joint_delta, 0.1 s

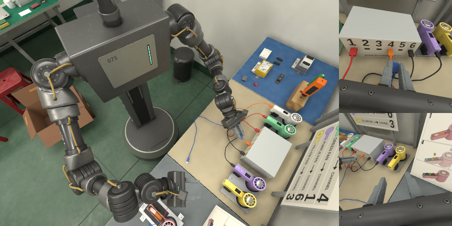R joints 50 18 -33 95 -70 -30 -113, 630 -32 220, 45 67 -59, 83 -55 0, 43. L joints 4 38 -22 116 -5 -58 -131, 554 336 78, 81 4 -58, 5 -100 0, 15. Torso joints 783. Base. Camera 593 -111 894, -39 22 -89, 54 84 -2

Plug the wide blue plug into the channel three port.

R500500500499501501499500 L519476463447684470407485
